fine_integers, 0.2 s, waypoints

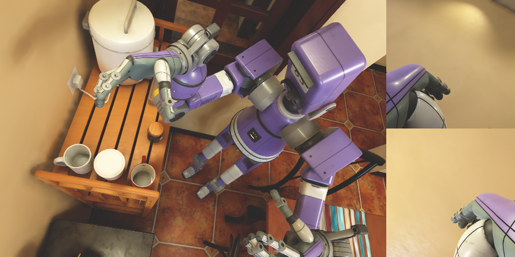R 504 -145 502, 68 74 3, 73 -67 15, 96, tips 15 -12 123, 21 106 124, 4 106 125, -13 107 122. L 403 145 441, 15 -98 11, -89 -18 -43, 96, tips 15 12 123, 21 -106 124, 4 -106 125, -13 -107 122. Camera 609 23 870, -39 -20 -90, -78 59 21
50383,-14535,50214,-16804,-8946,-18552,9600,1499,-1204,12307,2110,10565,12424,397,10633,12532,-1252,10668,12163,40323,14512,44073,10273,-13866,17060,9600,1506,1197,12309,2110,-10563,12424,397,-10617,12531,-1254,-10692,12153

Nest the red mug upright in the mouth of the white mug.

49563,-12337,50168,-17156,-10824,-18320,9600,1492,-1200,12307,2112,10562,12425,393,10631,12533,-1256,10666,12164,40202,14514,44171,10206,-13889,17068,9600,1502,1196,12309,2112,-10563,12425,395,-10617,12531,-1256,-10692,12153
